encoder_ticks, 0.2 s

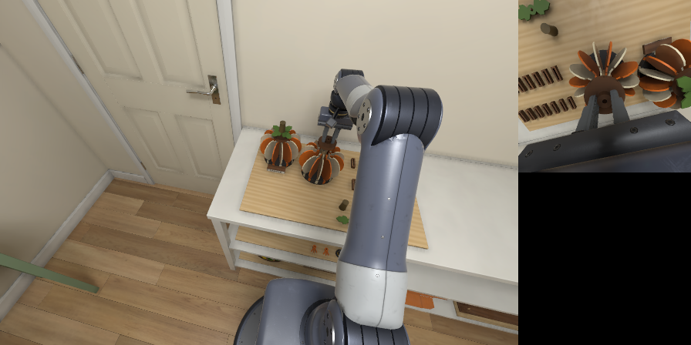R joints -5 53 52 1 74 5, 652 53 1026, 1 1 -100, 0 100 1, 22. Torso joints 570. Base. Camera 15 170 1588, 60 14 -79, 22 -97 0
1992,2653,2640,2054,2889,2102,22,570,0,0,2048

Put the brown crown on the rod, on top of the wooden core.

1992,2657,2642,2054,2882,2102,18,570,0,0,2048
